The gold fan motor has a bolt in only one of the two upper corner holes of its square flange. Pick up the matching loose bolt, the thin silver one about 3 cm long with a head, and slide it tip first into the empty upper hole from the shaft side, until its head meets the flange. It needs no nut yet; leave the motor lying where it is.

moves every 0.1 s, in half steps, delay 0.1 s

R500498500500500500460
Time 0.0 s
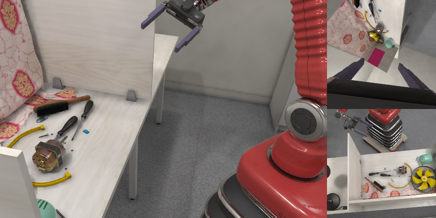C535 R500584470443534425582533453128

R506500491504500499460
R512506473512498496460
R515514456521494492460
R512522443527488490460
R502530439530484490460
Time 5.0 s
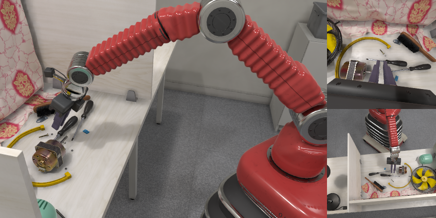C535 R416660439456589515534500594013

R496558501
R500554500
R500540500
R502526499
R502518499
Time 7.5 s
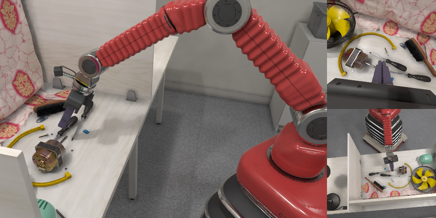C535 R422658439452588500499500600002

R538542484499464496500
R531552484498466497500
R524552485497468500500
R516544488497472502500
R511536492498478501500
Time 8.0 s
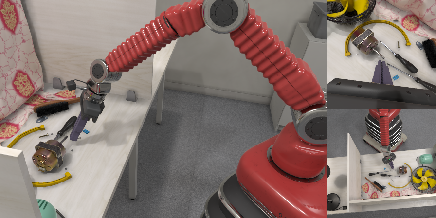C535 R430670436457589485469501595002

R508526494498488501500
R505518496498494501511
R502510499
R500502500
hold
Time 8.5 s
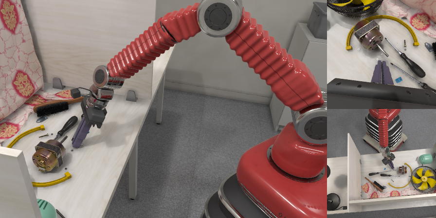C535 R432675434457588480461502592009

hold
hold
R506496501498502507500
R511494504495504514500
R515492506495506516500
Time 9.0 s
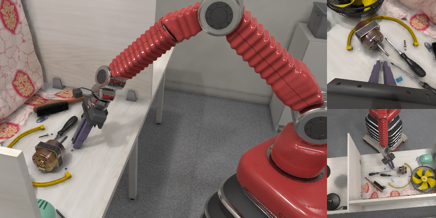C535 R433675435454587480462501592013

R513494508493508518500
R510496507495506516500
R508500504497504512500
R504500502
hold
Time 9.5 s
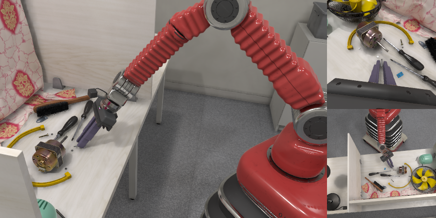C535 R436675436443579479467501594013

hold
R500498500500500500496
hold
R500498500500500500496
hold
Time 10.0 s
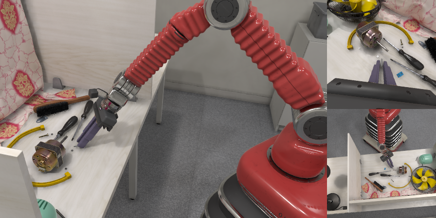C535 R436675436442579479467501594013

hold
R500498500500500500497
hold
hold
hold
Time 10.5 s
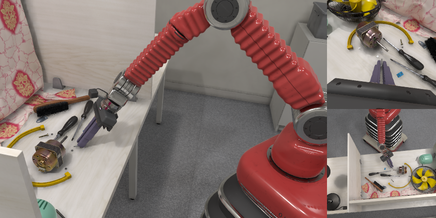C535 R436675436442579479467501594007

hold
hold
R500498500500500500497
R500498500500500500504
hold
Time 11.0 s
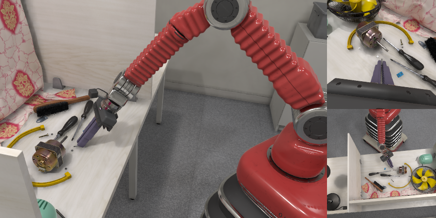C535 R436675436442579479467501594005

hold
hold
hold
hold
hold
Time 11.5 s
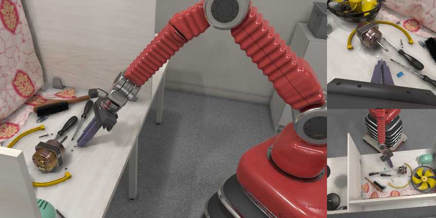C535 R436675436442579479467501594006

R500486500504498499500
R500476500509496498500
R502474499518492497500
R502480496528490497500
R500480497533490498500
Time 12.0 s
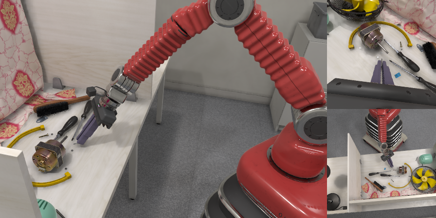C535 R436671436444582485462492592006

R500480497534488499500
R500478497534486505500
R499478496533486508500
R498480494530486510500
R497478492528484511500
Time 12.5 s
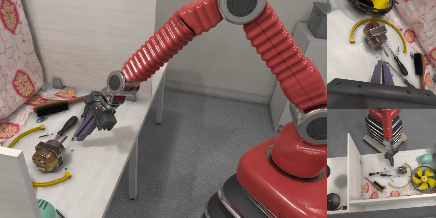C535 R435666435442582503453463580006

R500484497522488509500
R500488497513490508500
R498488494508492507500
R501490494506490508500
R500490493506490508500
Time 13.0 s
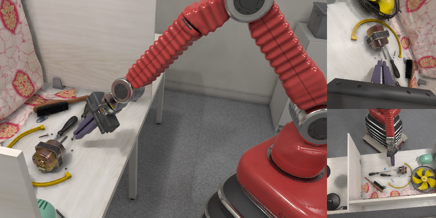C535 R435662433436576510449448568006

R497488492506486511500
R497486490508480514500
R495484486506478515500
R494484482502476516500
R493486480496472515500
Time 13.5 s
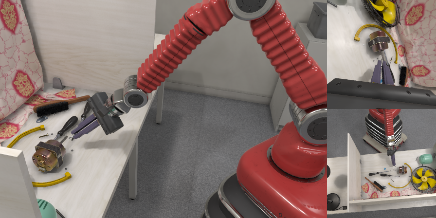C535 R434659430426567502445438556006

R493488480494470515500
R492492479491468512500
R490494477489468508500
R490496480488466504500
R490498480488466501500
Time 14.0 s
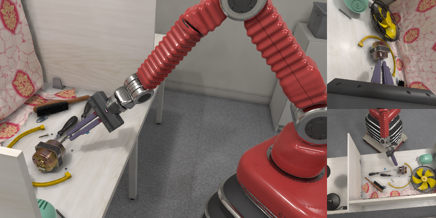C535 R431657424422559476438436544006

R491500484490468500500
R492502489493472498500
R492502489496478498500
R493502490498484497500
R497502492
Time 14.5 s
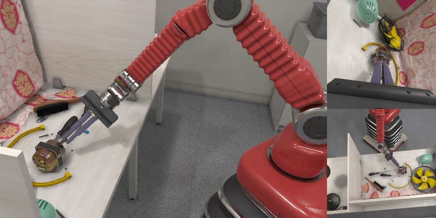C535 R429658420432557454427439531006

R498500497
hold
hold
hold
hold
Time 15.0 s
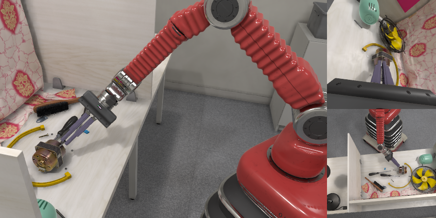C535 R429659420434558452426440530006

hold
R499496498
hold
hold
hold
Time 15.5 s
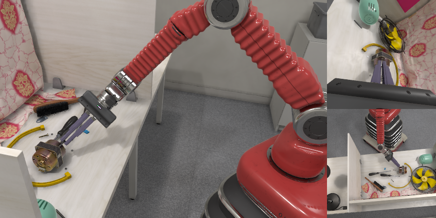C535 R428658419434558452426440530006

hold
hold
hold
R502496496500498500500
R504496492
R502496493
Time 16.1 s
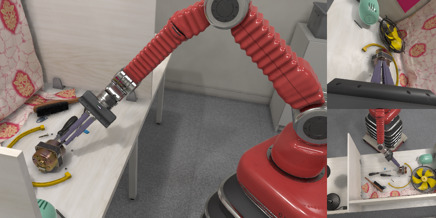C535 R429658419434558452426440530006

hold
hold
R499498496
R498498491
hold
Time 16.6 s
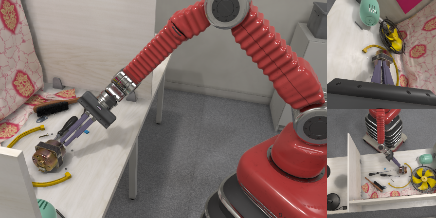C535 R429658417434558452426440529006

hold
hold
R498498494500498500500
R496496488502494499500
R494496485503494500500
R495498486501494502510
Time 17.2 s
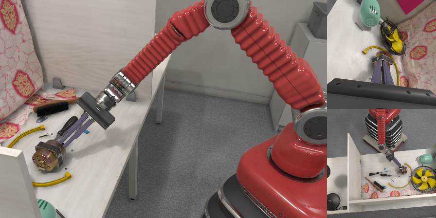C535 R428658416435558451425440528006

R497498492500496500507
hold
hold
hold
hold
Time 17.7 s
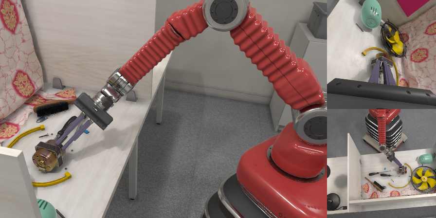C535 R427658414437559449424440525013

hold
R502498503509506498500
R503500508518514497500
R501498512522518496500
R501500514523518498500
R504500515525518496500
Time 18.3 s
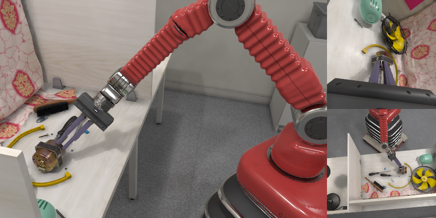C535 R427658415434564461425439525013

R504500515525520496500
R501498514525520496500
R502500513524518495500
R504498512520514497500
R503498510516512498500
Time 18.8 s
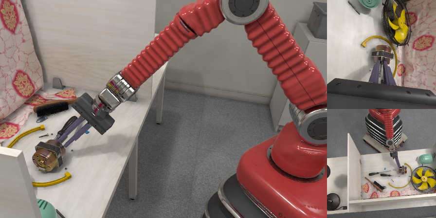C535 R428659419432572488427436524013

R500498507510510497500
R492494506506506498500
R487490502
R488492494
R492494486
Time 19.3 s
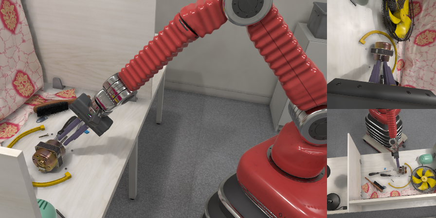C535 R427658421433574499428435523013

R494496485
R495496486
R497498490
R497496492
hold
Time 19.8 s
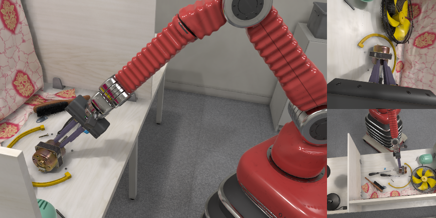C535 R425658417433574499428435523013

hold
hold
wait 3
R500498500
hold
hold
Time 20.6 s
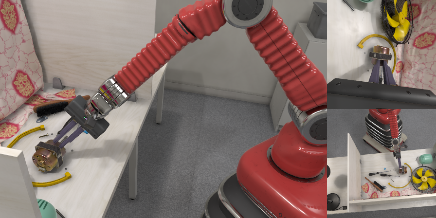C535 R425658417433574499428435523013

hold
R500498497
hold
hold
R500496500
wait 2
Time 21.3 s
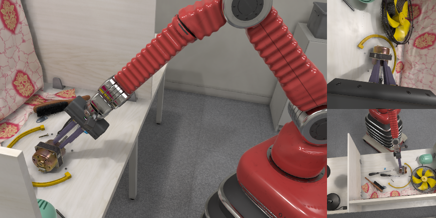C535 R425658416433574499428435523013

R505494506500500500540
R512490513500500500540
R525478524500500500540
R539466528500500500540
R546458531500500500538
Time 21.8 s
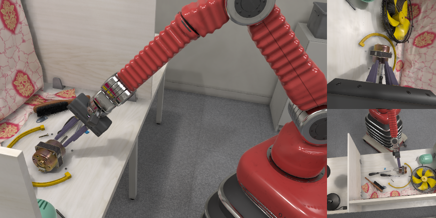C535 R428656419433574499428435523026

R546460531
R538468527
R526478518
R513488508
hold
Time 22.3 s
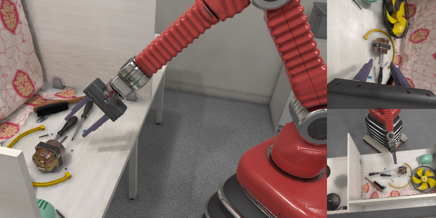C535 R438647426432574499428434523064

hold
hold
hold
hold
hold
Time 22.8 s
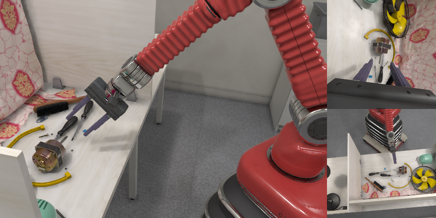C535 R438647426433574499428435523064

hold
hold
hold
hold
hold
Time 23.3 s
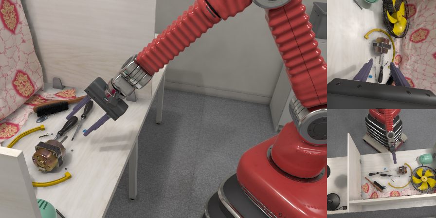C535 R438647426433574499428435523064

done
